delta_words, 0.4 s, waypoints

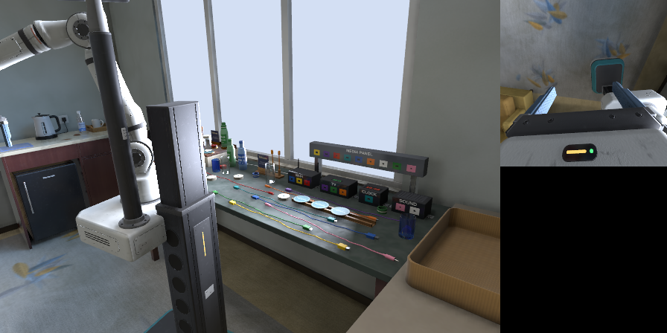R -836 183 927, 0 100 0, 53 0 85, 110. Base. Camera 615, -2 30 95, 100 6 0

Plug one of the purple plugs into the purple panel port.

R left 2 down 1 away 1 tipaway 0 B479501496
